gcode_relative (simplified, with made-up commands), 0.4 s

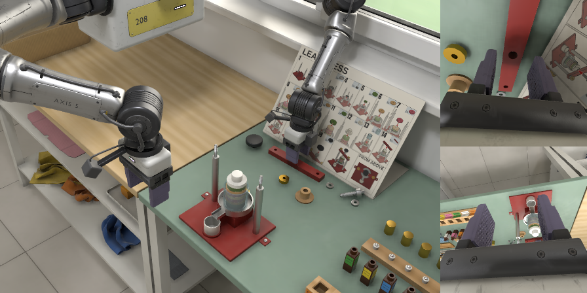R 471 -341 326, 0 0 -100, -100 0 0, 60. L 397 238 46, 0 0 -100, -6 100 0, 44. Base. Camera 1067 -728 994, -56 54 -63, 68 73 2

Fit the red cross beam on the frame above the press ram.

T2 G91 G1 X0.2 Y-0.3 Z-14.9 A0.0 B0.0 C0.0 S41.4
